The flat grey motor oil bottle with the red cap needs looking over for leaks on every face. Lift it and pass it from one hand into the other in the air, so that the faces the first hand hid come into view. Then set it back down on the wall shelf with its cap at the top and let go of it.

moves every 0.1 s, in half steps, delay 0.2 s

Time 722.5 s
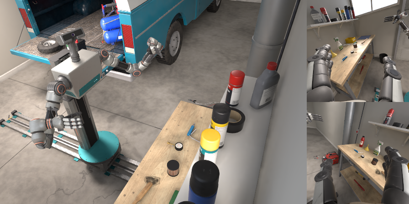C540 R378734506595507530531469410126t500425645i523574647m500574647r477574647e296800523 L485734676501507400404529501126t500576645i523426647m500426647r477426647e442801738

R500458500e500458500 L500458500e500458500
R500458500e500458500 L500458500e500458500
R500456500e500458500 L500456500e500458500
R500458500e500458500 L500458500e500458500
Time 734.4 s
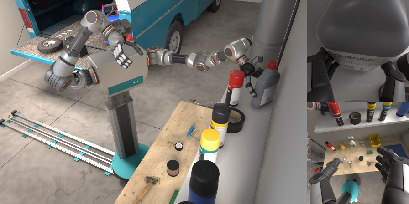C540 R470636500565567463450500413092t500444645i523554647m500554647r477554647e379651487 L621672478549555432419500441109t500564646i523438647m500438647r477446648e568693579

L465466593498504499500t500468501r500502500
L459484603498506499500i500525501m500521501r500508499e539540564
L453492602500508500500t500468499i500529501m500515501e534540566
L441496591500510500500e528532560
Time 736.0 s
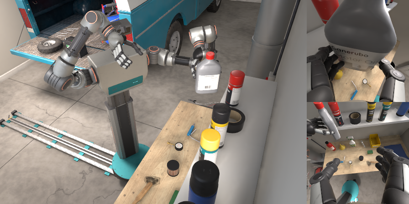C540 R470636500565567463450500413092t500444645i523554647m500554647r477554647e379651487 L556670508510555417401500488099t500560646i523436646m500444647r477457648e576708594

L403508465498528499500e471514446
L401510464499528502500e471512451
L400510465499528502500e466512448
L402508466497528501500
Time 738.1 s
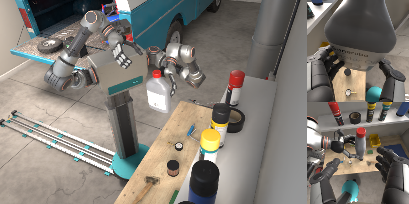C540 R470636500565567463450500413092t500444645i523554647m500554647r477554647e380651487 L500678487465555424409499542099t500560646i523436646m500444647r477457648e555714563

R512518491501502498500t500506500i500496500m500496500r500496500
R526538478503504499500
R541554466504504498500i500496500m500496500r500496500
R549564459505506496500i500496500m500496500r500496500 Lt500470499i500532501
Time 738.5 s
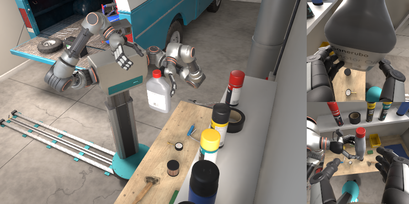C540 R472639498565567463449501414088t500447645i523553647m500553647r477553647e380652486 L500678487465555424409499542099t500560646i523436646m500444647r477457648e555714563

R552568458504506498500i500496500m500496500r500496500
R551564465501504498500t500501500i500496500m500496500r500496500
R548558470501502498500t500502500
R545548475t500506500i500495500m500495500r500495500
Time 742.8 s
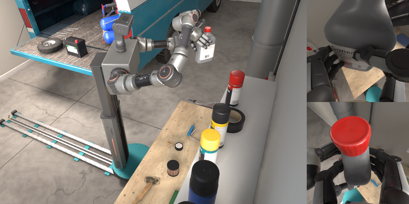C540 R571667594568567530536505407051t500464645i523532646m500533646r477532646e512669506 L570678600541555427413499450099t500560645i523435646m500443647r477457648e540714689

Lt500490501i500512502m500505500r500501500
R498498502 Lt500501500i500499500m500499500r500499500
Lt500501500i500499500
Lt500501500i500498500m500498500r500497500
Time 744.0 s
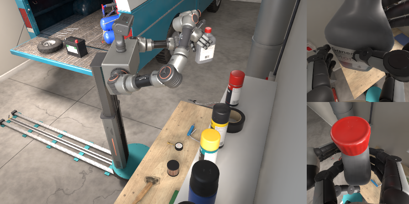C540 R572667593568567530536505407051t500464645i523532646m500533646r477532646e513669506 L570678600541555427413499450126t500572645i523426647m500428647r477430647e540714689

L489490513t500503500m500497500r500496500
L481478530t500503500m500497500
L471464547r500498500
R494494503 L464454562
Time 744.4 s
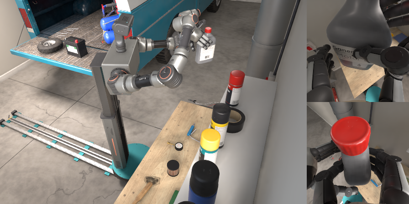C540 R572667593568567530536505407051t500464645i523532646m500533646r477532646e513669506 L569677602541555427413499450126t500574645i523426646m500427647r477427647e540714690

L460458576500498500500
R496494498 L457470587502494500500e481474574
R503490486500506500500 L459488595502490500500e473484587
R511484469500512500500 L462502598502488500500e460490603
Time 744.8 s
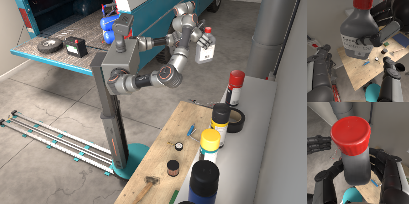C540 R572667593568567530536505407051t500464645i523532646m500533646r477532646e513669506 L561668616542555428414499449126t500576645i523426646m500426647r477426647e539709698

R521476450498518498500 L465512594502488502500e454494599
R527472431498524498500 L469518588502488502500e454508585
R530466419500530500500 L475520571502490500500e464516558
R533466412500530500500 L481516554502492500500
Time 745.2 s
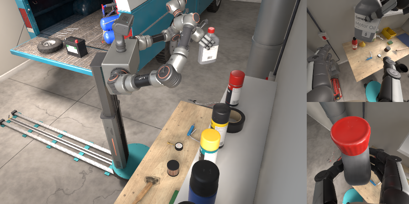C540 R576664585571567522526504404051t500464645i523532646m500533646r477532646e511667504 L554669637549555432419500441126t500576645i523426646m500426647r477426647e531706719

R537466410498530498500 L489508531502494502500
R539470412498530500500
R539472414498530500500
R537472412498528498500
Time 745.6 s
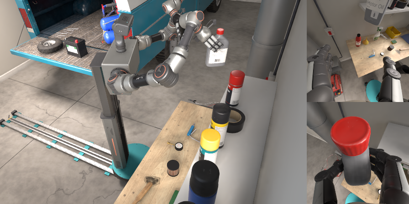C540 R584658565574567505504503400051t500464645i523532646m500533646r477532646e507664501 L551672647553556436423500436126t500576645i523426646m500426647r477426647e524709730

R537474412498526498500
R537474412498526498500
R537478414498524498500
R537482414498522498500
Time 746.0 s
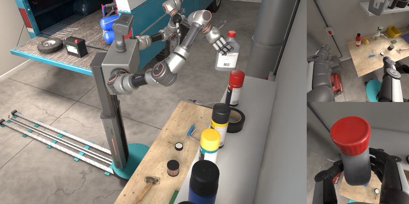C540 R595653542573568487481502402051t500464645i523532646m500533646r477532646e505660501 L551672647553556436423500436126t500576645i523426646m500426647r477426647e524709729

R539486412498520498500
R539488414498516498500
R536494418498514498500
R531496427498512498500
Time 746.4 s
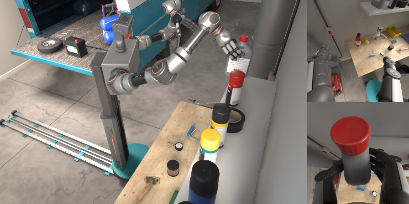C540 R603651525570568477467501405051t500464645i523532646m500533646r477532646e505659501 L551672647553556436423500436126t500576645i523426646m500426647r477426647e524709729

R526502437498510498500
R523506447498508496500
R518512460498506498500
R513518471
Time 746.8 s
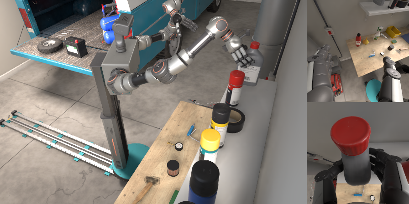C540 R611652508568568471460501409051t500464645i523532646m500533646r477532646e506659503 L551672647553556436423500436126t500576645i523426646m500426647r477426647e524709729

R508520483498502498500
R501518492
R496508498500500498500
hold
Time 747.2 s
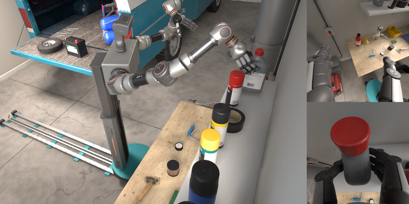C540 R614658502567567468457500410051t500464645i523532646m500533646r477532646e506662501 L551672647553556436423500436126t500576645i523426646m500426647r477426647e524709729

hold
hold
hold
hold
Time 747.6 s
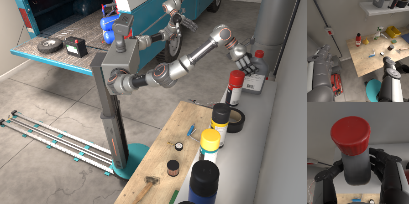C540 R614659501567567468457500410051t500464645i523532646m500533646r477532646e506663500 L551672647553556436423500437126t500576645i523426646m500426647r477426647e524709729

L496500502
R494492505 L496500504
R494490505
hold
hold
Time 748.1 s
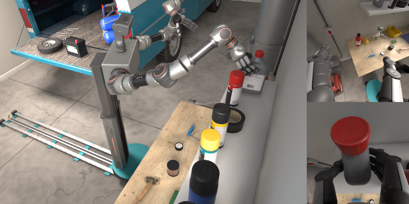C540 R614658502567567469457500410051t500464645i523532646m500533646r477532646e506663500 L551672647553556436423500436126t500576645i523426646m500426647r477426647e524709730

hold
R496496502
R496500502
R494502503
R494504503
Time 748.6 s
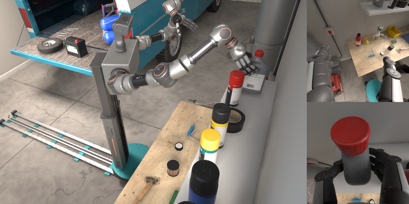C540 R614659502567567469457500410051t500464645i523532646m500533646r477532646e506663500 L551672647553556436423500436126t500576645i523426646m500426647r477426647e524709730

R496504502
R496502502
R496502502
R496494502
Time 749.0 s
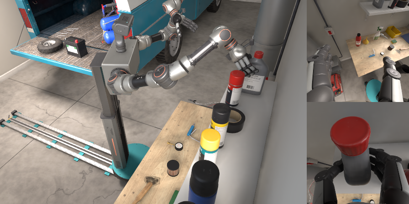C540 R614660502568567468457500410051t500464645i523532646m500533646r477532646e506664499 L551672647553556436423500437126t500576645i523426646m500426647r477426647e524709730

R498494500
hold
hold
hold
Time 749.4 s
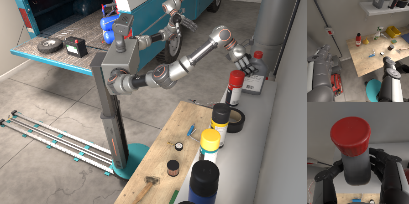C540 R614660502567567468457500410051t500464645i523532646m500533646r477532646e506664499 L551672647553556436423500436126t500576645i523426646m500426647r477426647e524709730

hold
R498498502t500525493i500485497m500486498r500485497
Rt500511498i500494499m500494499r500494499
Rt500499500i500501500m500501500r500501500
Rt500499500i500501500r500501500
Rt500499500i500502500m500502500r500502500
Rt500498500i500502500m500502500r500502500
Rt500496500i500505500m500505500r500505500
Rt500494500i500507500m500506500r500507500
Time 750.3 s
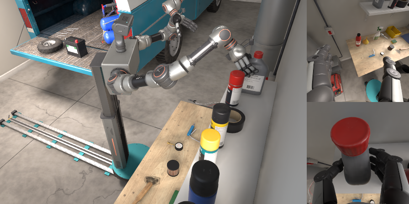C540 R614660502568567468457500410056t500461645i523535647m500535647r477535647e506664499 L551672647553556436423500437126t500576645i523426646m500426647r477426647e524709730

Rt500496500
Rt500498500r500503500
Ri500502500m500502500r500502500
R488490505t500494500i500507500m500507500r500506500
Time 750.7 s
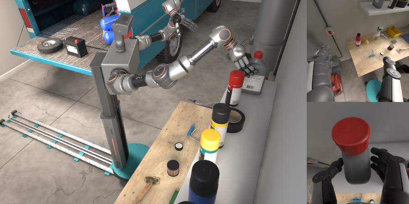C540 R614660502568567468457500410066t500457645i523540647m500540647r477541647e506664499 L551672648553556436423500436126t500576645i523426646m500426647r477426647e524709730

R475476511t500489500i500511500m500511500r500511500
R458458518t500490500
R444446526
R431446533
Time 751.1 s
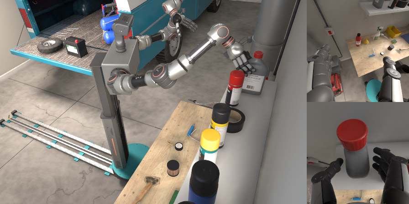C540 R609655504568566468457501410082t500449645i523550647m500550647r477550647e504662498 L551672647553556436423500437126t500576645i523426646m500426647r477426647e524709730

R421450538t500499500i500499500m500501500r500500499
R417462539t500495500i500505500m500505500r500505500
R414474541t500489500i500511500m500511500r500511500
R416484541t500489500i500511500m500511500
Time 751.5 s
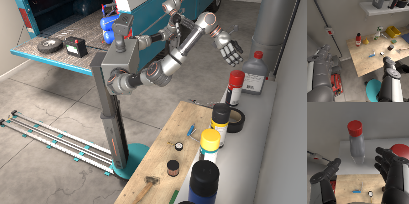C540 R594645511568566468457501410087t500447645i523551647m500552647r477551646e499657495 L550672648553556436423500437126t500576645i523426646m500426647r477426647e524709730

R419490538m500507500r500507500
R433494531e468480485
R448496525e467474491
R469498515e479484496
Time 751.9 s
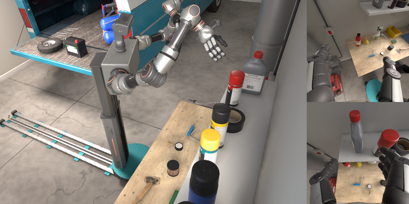C540 R575642520568566468457501410108t500437645i523562647m500562647r477562647e491654489 L551672647553556436423500437126t500576645i523426646m500426647r477426647e524709730

R488500505
hold
hold
hold
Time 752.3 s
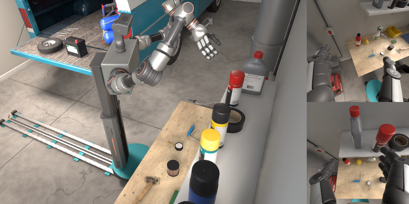C540 R570641522568566468457500410109t500436645i523563647m500563647r477563647e488651489 L550672648553556436423500436126t500576645i523426646m500426647r477426647e524709730

hold
hold
R500502500
R502502500
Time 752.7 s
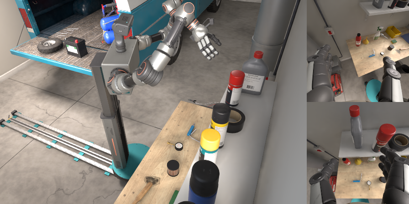C540 R571641522568567468457500410109t500436645i523563647m500563647r477563647e488651489 L551672647553556436423500436126t500576645i523426646m500426647r477426647e524709730

hold
hold
hold
hold
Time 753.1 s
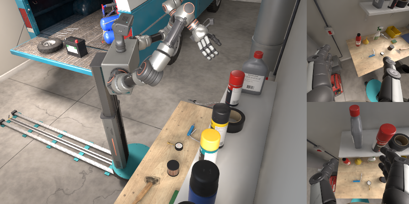C540 R571642522568567468457500410109t500436645i523563647m500563647r477563647e488652489 L551672647553556436423500436126t500576645i523426646m500426647r477426647e524709730

hold
hold
hold
hold
hold
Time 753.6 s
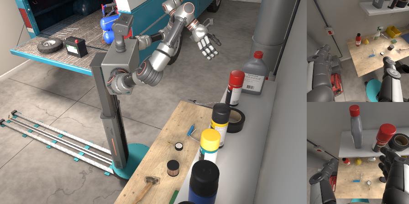C540 R571642522568567468457500410109t500436645i523563647m500563647r477563647e488652489 L551672648553556436423500436126t500576645i523426646m500426647r477426647e524709730

hold
hold
hold
hold
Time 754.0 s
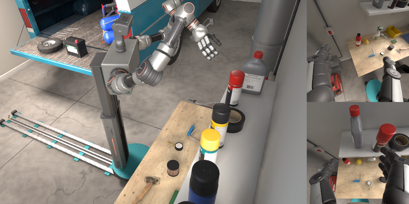C540 R571642522568567468457500410109t500436645i523563647m500563647r477563647e488652489 L551672648553556436423500436126t500576645i523426646m500426647r477426647e524709730

done
